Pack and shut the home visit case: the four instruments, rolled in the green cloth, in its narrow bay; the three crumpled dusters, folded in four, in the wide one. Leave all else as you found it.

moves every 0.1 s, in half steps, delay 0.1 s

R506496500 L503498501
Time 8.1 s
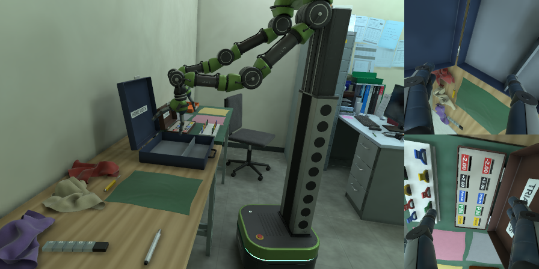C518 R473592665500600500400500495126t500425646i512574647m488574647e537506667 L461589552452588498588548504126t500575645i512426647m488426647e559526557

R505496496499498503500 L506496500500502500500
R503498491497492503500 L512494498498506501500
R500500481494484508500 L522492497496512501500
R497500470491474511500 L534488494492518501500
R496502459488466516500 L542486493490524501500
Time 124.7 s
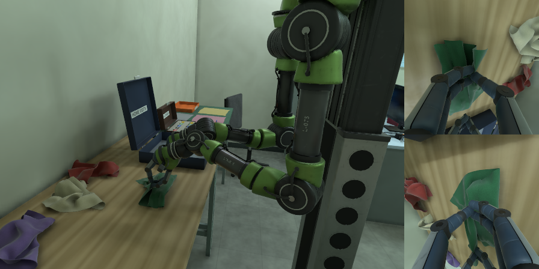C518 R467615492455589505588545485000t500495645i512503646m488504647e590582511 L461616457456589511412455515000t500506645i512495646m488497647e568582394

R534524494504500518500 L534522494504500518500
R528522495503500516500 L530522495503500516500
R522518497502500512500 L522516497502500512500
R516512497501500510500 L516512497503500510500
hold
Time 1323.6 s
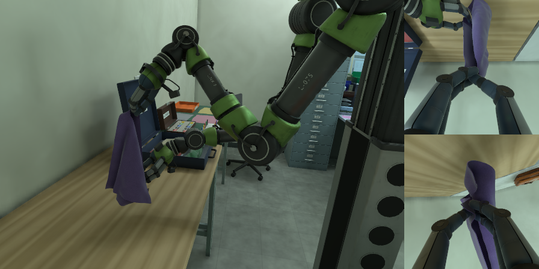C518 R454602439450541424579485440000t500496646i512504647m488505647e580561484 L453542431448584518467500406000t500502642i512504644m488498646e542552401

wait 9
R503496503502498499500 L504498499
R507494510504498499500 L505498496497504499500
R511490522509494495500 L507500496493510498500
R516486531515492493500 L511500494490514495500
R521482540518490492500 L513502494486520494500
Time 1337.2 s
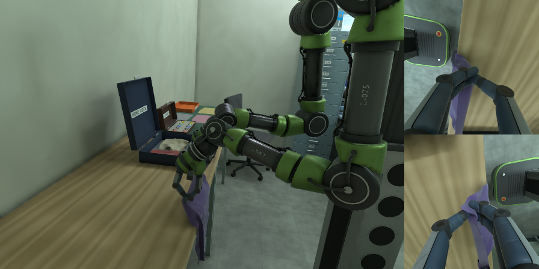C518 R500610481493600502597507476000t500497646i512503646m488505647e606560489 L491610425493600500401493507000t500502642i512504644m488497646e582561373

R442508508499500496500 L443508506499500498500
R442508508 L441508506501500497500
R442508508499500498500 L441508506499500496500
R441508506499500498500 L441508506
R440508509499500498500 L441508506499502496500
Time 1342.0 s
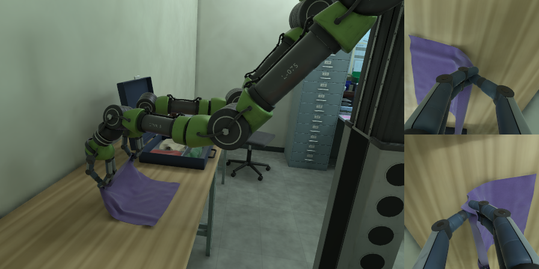C518 R434605490500600500597500476000t500497646i512503646m488505647e538544486 L424605434499600500400499507000t500502642i512504644m488497646e523542399

R544504492 L539504492
R546504492499500498500 L539504492
R548504491 L543506491499502498500
R549506491 L546506492
R548506491 L548506491
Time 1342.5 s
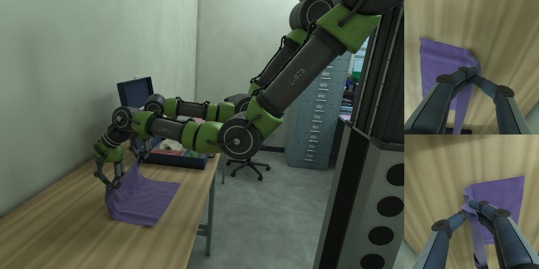C518 R442606488501600500597499476000t500497646i512503646m488505647e546549486 L432606432500600500400500507000t500502642i512504644m488497646e529547397

R548508491 L549508491500500500500
R548510491 L547510489
R547514489 L547514489
R547516489 L547516489
R546518492 L545518490
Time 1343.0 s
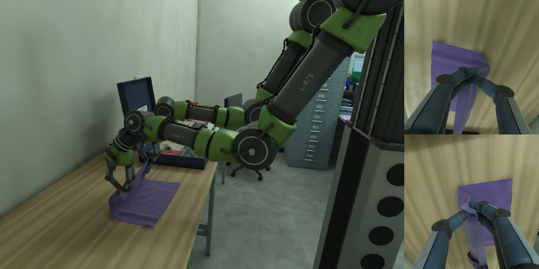C518 R452608486501600500597499476000t500496646i512503646m488505647e555554485 L441608430500600500400500507000t500502642i512504644m488497646e538552394

R546518492 L545518490
R544520492 L543520491
R542520493 L542522493
R540522494 L540524494
R538524494 L538524494
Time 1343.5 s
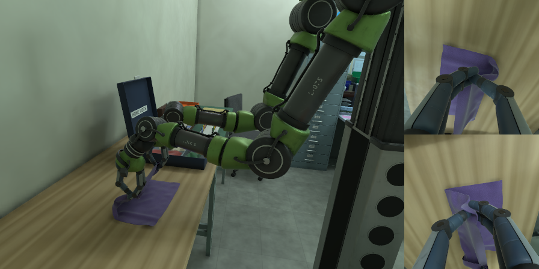C518 R460612485501600500597499476000t500496646i512503646m488505647e564557485 L449612429500600500400500507000t500502642i512504644m488497646e546556391

R536524493 L536524493
R534524494 L534524494
R532522494 L532524494
R530524497 L530524495
R527522498 L526524496
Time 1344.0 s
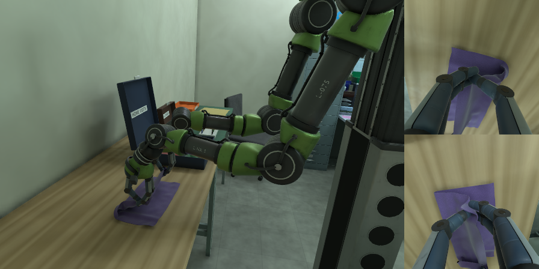C518 R467617483501600500597499476000t500496646i512503646m488505647e570559485 L456617428500600500400500507000t500502642i512504644m488497646e552558389

R524522497 L523522495
R520520498 L522520495
R518518496 L518518496
R514514498 L514512498
R512508498 L510510499
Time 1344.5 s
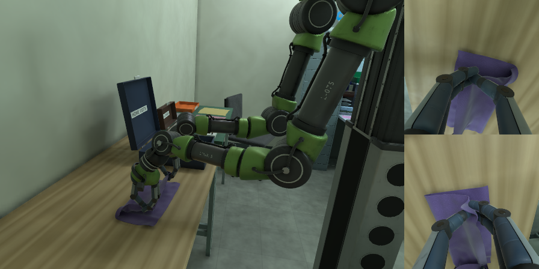C518 R472622483501600500597499476000t500496646i512503646m488505647e575560485 L461622427500600500400500507000t500502642i512504644m488497646e556559387

R508504499 L508504498
hold
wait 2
R502500499 L502500499
R504502499 L504502499
R506506500 L506506498
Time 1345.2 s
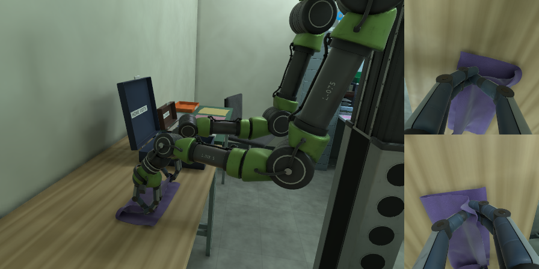C518 R473623482501600500597499476000t500496646i512503646m488505647e576560485 L462623427500600500400500507000t500502642i512504644m488497646e556559387

R508510499 L510510497
R511514501 L511514496
R513516500 L514516498
R515516500 L511516496
R512514498 L511516496
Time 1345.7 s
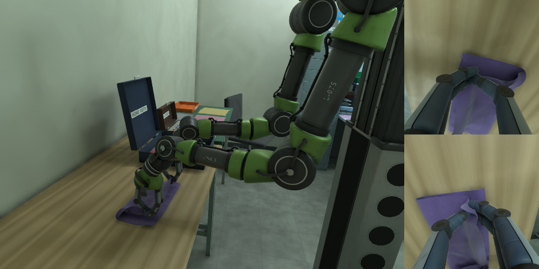C518 R474625482501600500597499476000t500496646i512503646m488505647e577560485 L463625426500600500400500507000t500502642i512504644m488497646e558559386

R510510499 L510512497
R506508500 L508508498
hold
R504502501
hold
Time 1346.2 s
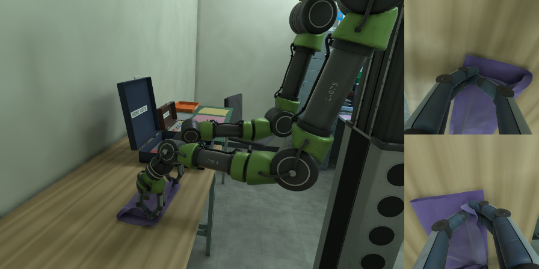C518 R476628482501600500597499476000t500497646i512503646m488505647e578560485 L465628426500600500400500507000t500502642i512504644m488497646e559560386

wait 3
Li500517489
Rt500522485i500484491m500482490 Lt500485490i500509493m500515490
Rt500499496i500505498m500503497 Lt500505500i500488501m500495498
Rt500478499i500521500m500520499 Lt500524503i500472503m500480500
Rt500477501i500521501 Lt500526504i500475503
Rt500473501i500525501m500523500 Lt500530504i500475503m500474501
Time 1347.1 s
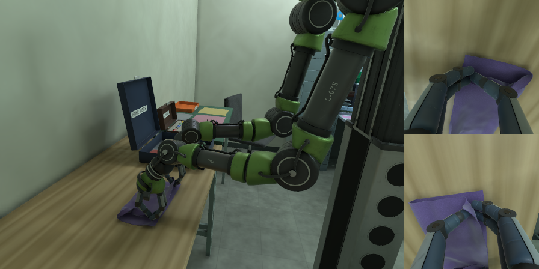C518 R476628482501600500597499476008t500487644i512512645m488514646e578560485 L465628426500600499400500507006t500513643i512490645m488488646e559560386

Rt500487501i500513501m500512501 Lt500513501m500485501
Rm500506500 Lt500504500m500492500
Ri500501500m500501500 Lm500499500
Rt500501500 L502500499
hold
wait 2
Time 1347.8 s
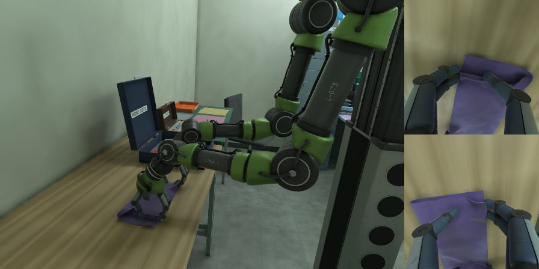C518 R476628482501600500597499476042t500470645i512529646m488529646e578560485 L465628426500600499400500507042t500530646i512471647m488471647e559560386

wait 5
R502496499 L502496499
R502494499 L502492499
R504488499 L502486499
R504482499 L504482499
R504476499 L504476501
R504472499 L504474501
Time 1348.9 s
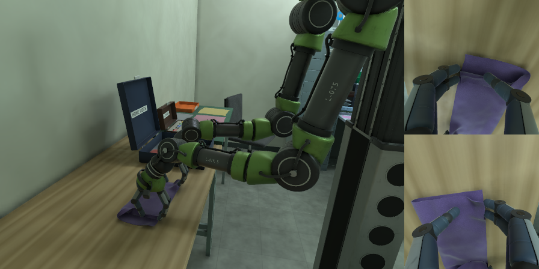C518 R476626482501600500597499476042t500470645i512529646m488529646e578560485 L465626426500600500400500507042t500530646i512471647m488471647e559560386

R504470499 L504470501
R504470499 L504470499
R504472499 L504472499
R504476499 L502476499
R504482499 L502482499
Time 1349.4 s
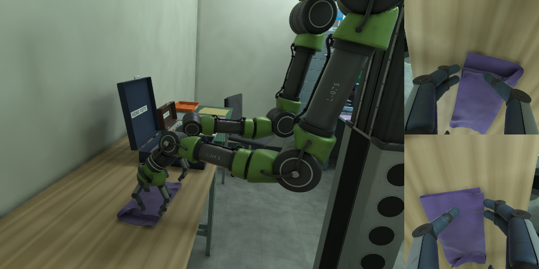C518 R477620482501600500597499476042t500470645i512529646m488529646e579560485 L465621426500600500400500507042t500530646i512471647m488471647e560560385

R504486499 L502486499
hold
hold
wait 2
R503498501t500502500i500499500m500499500 L501496502500496500500t500508500i500492500m500492500
R505496503t500508498i500494499m500494499 L500496506500492500500t500516500i500483500m500484500
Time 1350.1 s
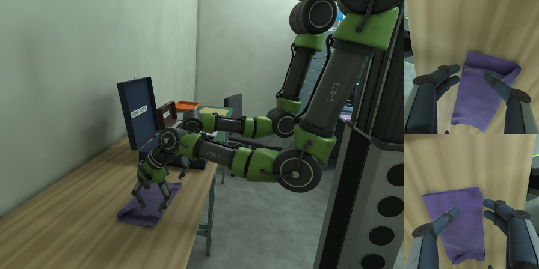C518 R477618482501600500597499476042t500470645i512529646m488529646e580561485 L466619426500600499400500507042t500530646i512471647m488471647e560560385

R508494506500502500500t500503500i500498500m500498500 L497494511500482500500t500524500i500476500m500476500
R511492509500504500500t500509498i500493499m500493499 L497492518502474499500t500527500i500472499m500472500
R514492512500506500500t500497501i500501501m500501501 L495490523502466499500t500525500i500475499m500476500
R517490514500506500500 L494488527502462499500t500518499i500482499m500482499
R517490514500506500500t500495501 L491488530503458501500
